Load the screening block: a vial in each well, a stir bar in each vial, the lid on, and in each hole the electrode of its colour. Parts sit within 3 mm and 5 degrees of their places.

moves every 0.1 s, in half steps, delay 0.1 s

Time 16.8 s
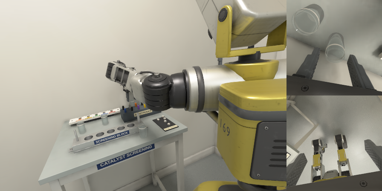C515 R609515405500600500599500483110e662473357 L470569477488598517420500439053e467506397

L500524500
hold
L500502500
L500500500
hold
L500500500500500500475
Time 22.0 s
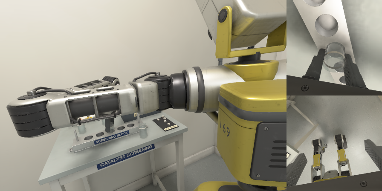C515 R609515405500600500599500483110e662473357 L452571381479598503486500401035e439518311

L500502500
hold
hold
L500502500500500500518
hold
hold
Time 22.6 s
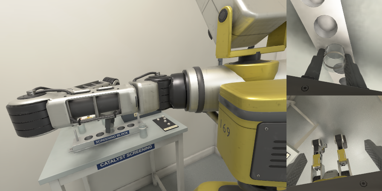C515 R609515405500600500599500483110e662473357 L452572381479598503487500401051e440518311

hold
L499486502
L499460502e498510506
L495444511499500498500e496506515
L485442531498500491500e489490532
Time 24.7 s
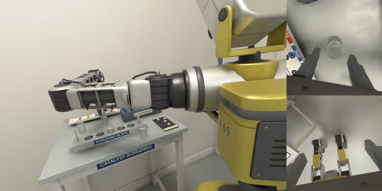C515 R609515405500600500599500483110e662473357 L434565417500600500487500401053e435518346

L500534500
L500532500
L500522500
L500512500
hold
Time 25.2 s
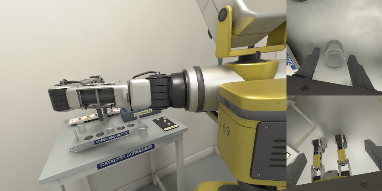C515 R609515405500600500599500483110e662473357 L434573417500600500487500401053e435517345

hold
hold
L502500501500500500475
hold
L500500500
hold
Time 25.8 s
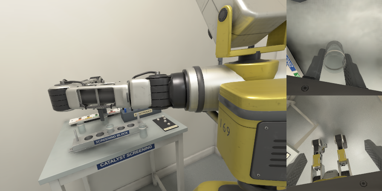C515 R609515405500600500599500483110e662473357 L434573417500600500487500401034e435517345

L501492496
L503476490500500500492
L504466470
L509466442e497500443
L513468421e501496426
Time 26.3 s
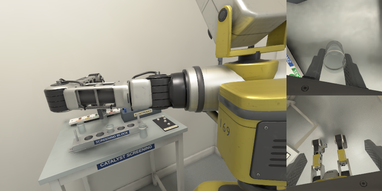C515 R609515405500600500599500483110e662473357 L435568412500600500486500401035e435517342

L515472413e506490417
L516474411e511494412
L516476409
L516480411
L515484415
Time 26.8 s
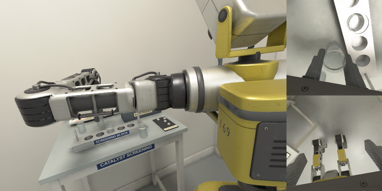C515 R609515405500600500599500483110e662473357 L439561388500600501487501401035e437515318

L512496433
L506512462
L502518486
hold
hold
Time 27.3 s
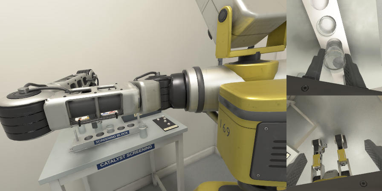C515 R609515405500600500599500483110e662473357 L441562376500600500487500401035e443515304

L499500502
hold
hold
L500506500e499506502
L500512500e499506502
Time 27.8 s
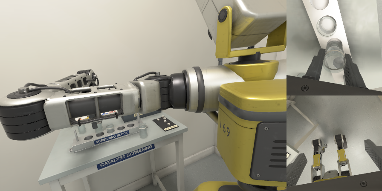C515 R609515405500600500599500483110e662473357 L441562376500600500487500401035e443515304

L502516501e499506502
L502522501
L500530500
L500532500
L500528500
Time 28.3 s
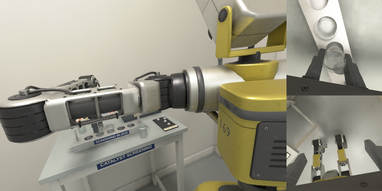C515 R609515405500600500599500483110e662473357 L441568376500600500487500401035e443516304

L500520500
L500510500
hold
hold
L500502500500500500518
hold
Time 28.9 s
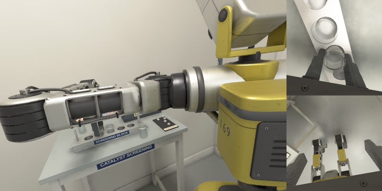C515 R609515405500600500599500483110e662473357 L441572376500600500487500401035e443516304

hold
L500500500
L498484499
L498454501
L480440513e491502516
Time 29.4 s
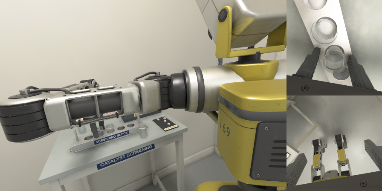C515 R609515405500600500599500483110e662473357 L441571376500600500487500401053e443516304

L446450537
L421468555
L411486561
L409494562
L408498564e482506580
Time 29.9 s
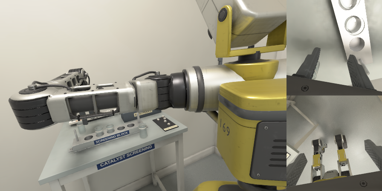C515 R609515405500600500599500483110e662473357 L426560387501600500487500401053e438515316

L421510553e486512573
L449528536
L472530519
hold
hold
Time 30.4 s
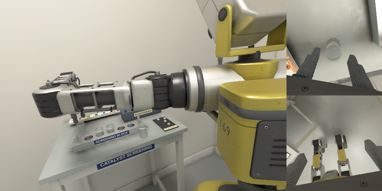C515 R609515405500600500599500483110e662473357 L409563399501600500487500401053e435516332

L498500499
hold
hold
L498512499
L496524499
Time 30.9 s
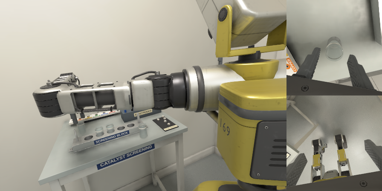C515 R609515405500600500599500483110e662473357 L408564399500600500487500401053e435516332

L496532499
L498534499
L500530500
L500522500
L500512500
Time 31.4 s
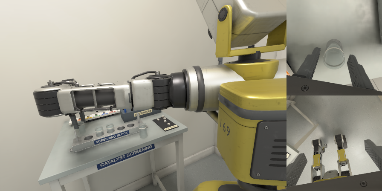C515 R609515405500600500599500483110e662473357 L408572399500600500487500401053e435516332

hold
hold
hold
L500500500500500500475
hold
hold
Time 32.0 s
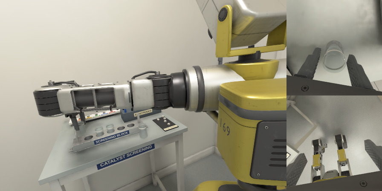C515 R609515405500600500599500483110e662473357 L408573399500600500487500401035e435516332

hold
L503490497500502500492
L508474492500504500500
L522464473500508500500
L541462449500514500500
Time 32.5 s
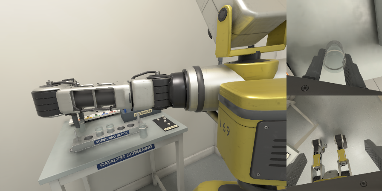C515 R609515405500600500599500483110e662473357 L409570397500600500484500401035e435516331

L554464432500518500500e515498421
L560466425500520500500
L560472425501520498500
L559476427499520498500
L547490440499516498500
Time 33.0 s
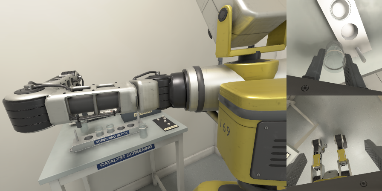C515 R609515405500600500599500483110e662473357 L424561378499600501467500405035e440514310

L528512466499508498500
L512518487500504500500
L503510497500502500500
hold
L500500500
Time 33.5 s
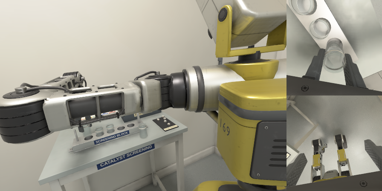C515 R609515405500600500599500483110e662473357 L429562371500600500461500408035e444514301

hold
L500502500
L502508501
L502514499
L501520498
L500524500e501508498
L499530502e501510498
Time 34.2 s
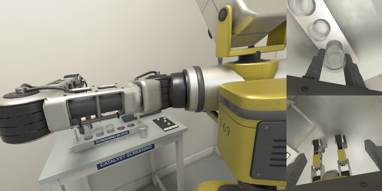C515 R609515405500600500599500483110e662473357 L429565371500600500461500408035e445514300

L499528502e501506498
L500522500e501504498
L500514500e498504499
hold
L500502500
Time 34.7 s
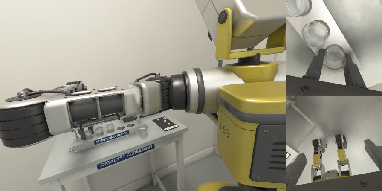C515 R609515405500600500599500483110e662473357 L429572371500600500461500408035e444516300

hold
hold
L500502500500500500518
hold
hold
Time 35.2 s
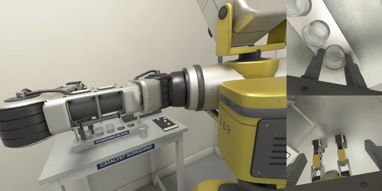C515 R609515405500600500599500483110e662472357 L429572371500600500461500408051e444516301

hold
L500482500
L500454500
L520440501497502495500
L555448504495508488500
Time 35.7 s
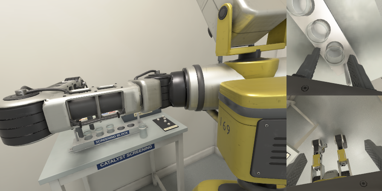C515 R609515405500600500599500483110e662472357 L430566371500600500461500408053e444515301

L585468506493512486500e492504512
L604484507492512485500e491492516
L613494510492512483500e490478522
L616498509491514481500
L616498509489514480500
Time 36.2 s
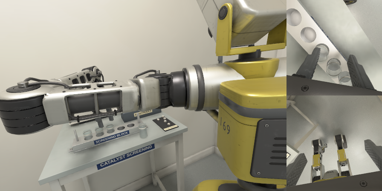C515 R609515405500600500599500483110e662472357 L456559373514599492451500413053e442512305

L615498510489512480500
L615496510490512483500
L614496508490512483500
L594508507492510485500
L557528505494506490500
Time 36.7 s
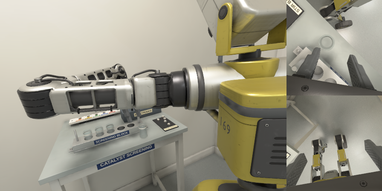C515 R609515405500600500599500483110e662472357 L487558375527594480441500419053e437512322

L526530503497504495500
L510516503
L502504501501500498500
L500500500
hold
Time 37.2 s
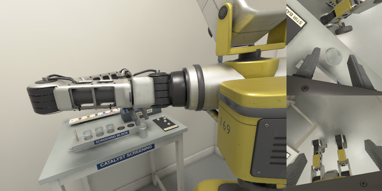C515 R609515405500600500599500483110e662472357 L493563375530593477439500421053e435512329

L500506500
L498516499
L497526497
L499534498e499504496
L500534500
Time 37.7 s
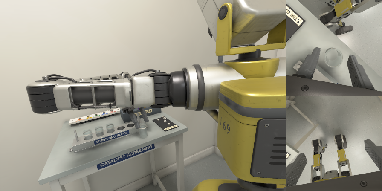C515 R609515405500600500599500483110e662472357 L492567375530593477439500421053e436512328

L500526500
L500516500
L500508500
hold
hold
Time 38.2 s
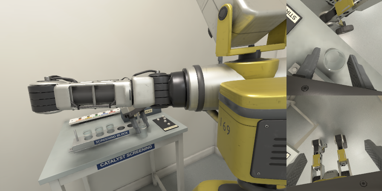C515 R609515405500600500599500483110e662472357 L492573375530593477439500421053e436512329

hold
L500498500500500500475
hold
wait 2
L500488500500498500500
L499464502500494500492
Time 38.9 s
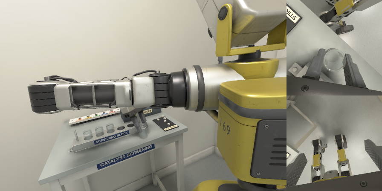C515 R609515405500600500599500483110e662472357 L492572375530593477439500421035e436512329

L489442511500488500500
L472426528500480500500
L452438547500474500500
L433472563500474500500
L437504557500478500500
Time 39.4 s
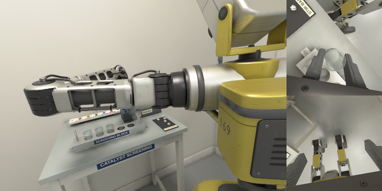C515 R609515404500600500599500483110e662472357 L486557381533593482451500413035e436512327

L462526533500486500500
L486528515
L497516505
hold
hold
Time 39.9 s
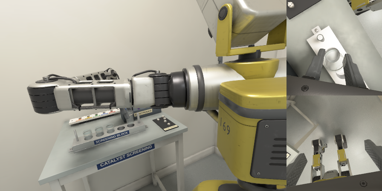C515 R609515405500600500599500483110e662472357 L477561390535593486461500408035e436512329

hold
L500504500
L500510500
L500516500e499506498
L500522500
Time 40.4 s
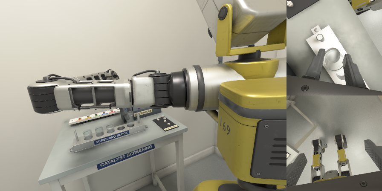C515 R609515405500600500599500483110e662472357 L477563390535593486461500408035e436512329

L500528500
L500532500
L500526500
L500518500
L500510500
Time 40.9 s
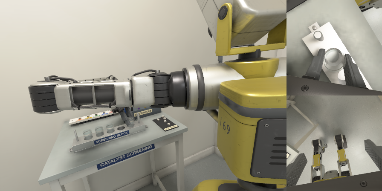C515 R609515405500600500599500483110e662472357 L477570390535593486461500408035e435512329

L500504500
hold
hold
L500502500500500500518
hold
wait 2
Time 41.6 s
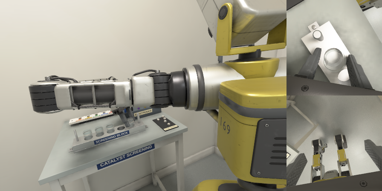C515 R609515405500600500599500483110e662472357 L477571390535593486461500408053e435512329

L500482500
L500452500
L503438519501498504500
L508444556502498507500
L511462588504500509500
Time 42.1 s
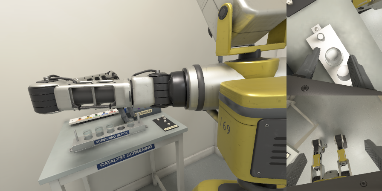C515 R609515404500600500599500483110e662472357 L477563391534593486462500408053e435513331

L514482603505500512500
L514496609505500512500
L513500611505500514500
L513502611507500514500
L515502612507500514500e543512601
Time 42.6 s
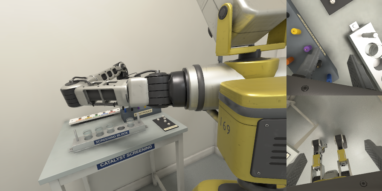C515 R609515405500600500599500483110e662472357 L481557419523597490462499408053e439519361

L513500611507500514500e551502597
L513500611508500515500
L513500613508500515500
L513500613507500514500
L512502609507500512500
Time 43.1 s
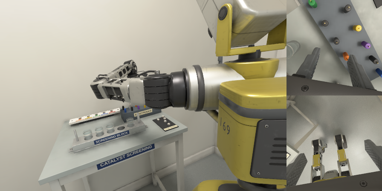C515 R609515405500600500599500483110e662472357 L486557450511599495462500408053e454520387

L510504600507500512500
L508510587506500510500
L505530557504500507500
L500542531504500507500
L494530513
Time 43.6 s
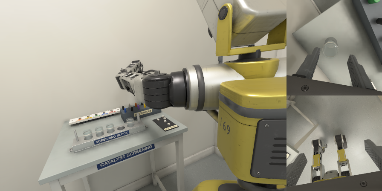C515 R609515405500600500599500483110e662472357 L489560474502600499462500408053e477517404

hold
hold
L500502500
L500504500
L496512499
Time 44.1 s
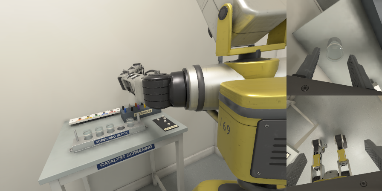C515 R609515405500600500599500483110e662472357 L489564476500600500462500407053e478519405

L492522498500502500500
L496532501
L499536502
L500530500
L498520499
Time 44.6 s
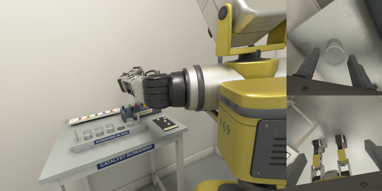C515 R609515405500600500599500483110e662472357 L488571476500600500461500408053e478522404

L500510500
L500504500
hold
hold
L500500500500500500475
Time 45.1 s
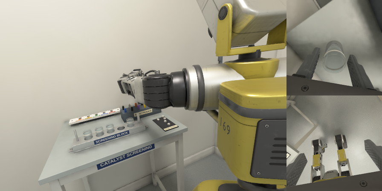C515 R609515405500600500599500483110e662472357 L488573476500600500461500408053e478523404

hold
hold
hold
L500494500
L500474500500500500492
L501450498
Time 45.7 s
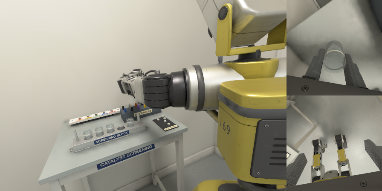C515 R609515405500600500599500483110e662472357 L488573475500600500461500408035e477523404

L500422494
L496406484
L487420455
L481446424
L474468404
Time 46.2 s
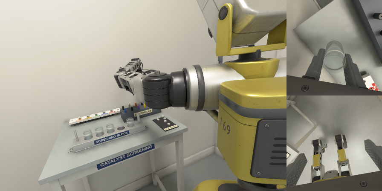C515 R609515405500600500599500483110e662472357 L487553471500600500461500408035e472515402

L474482396
L475492394
L473498393
L473500393
L473500393
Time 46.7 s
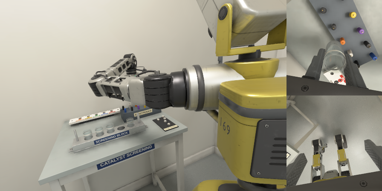C515 R609515405500600500599500483110e662472357 L479548443500600501461501408035e449517381

L473502393
L475502394
L475504394
L473506393
L473510393
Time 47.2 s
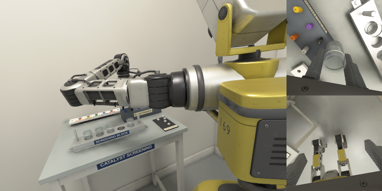C515 R609515405500600500599500483110e662472357 L472548414500600501461500408035e437517355

L474520396e494498382
L478538407e505502383
L482552423e512504393
L490552454
L496542484
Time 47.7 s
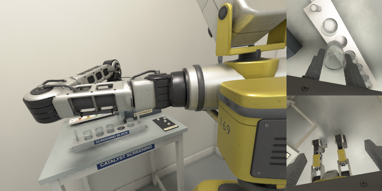C515 R609515404500600500599500483110e662472357 L465556387500600500461500408035e436516323

L498524499
hold
hold
hold
L500504500
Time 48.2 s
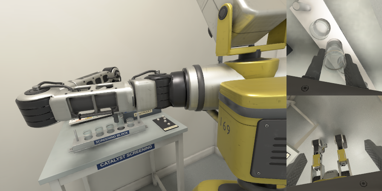C515 R609515405500600500599500483110e662472357 L464562385500600500461500408035e437516319

L500510500
L500518500
L500522500
L500528500
L500532500
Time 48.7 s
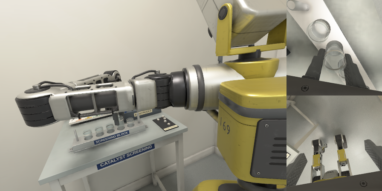C515 R609515405500600500599500483110e662472357 L464567385500600500461500408035e437516319

L500526500
L500518500
L500510500
hold
hold
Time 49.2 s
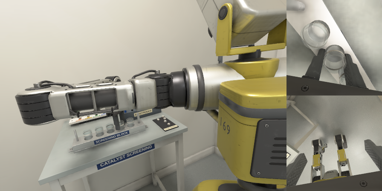C515 R609515405500600500599500483110e662472357 L464572385500600500461500408035e437515319

L500502500500500500518
hold
hold
hold
L500484500
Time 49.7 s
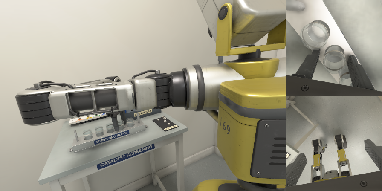C515 R609515405500600500599500483110e662472357 L464572385500600500461500408053e437515319

L500458500
L513440506500494500500
L538434512500488500500e490510543
L565446522500482500500e487510571
L584474527500480500500e488504590
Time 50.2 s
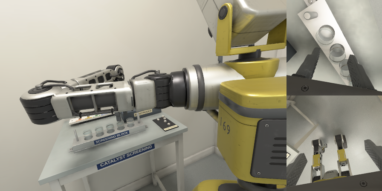C515 R609515404500600500599500483110e662472357 L470559387500600500467500406053e436516323

L594496529500478500500
L597506530500476500500
L599510525501476498500
L600510521501476498500
L600510515500476500500
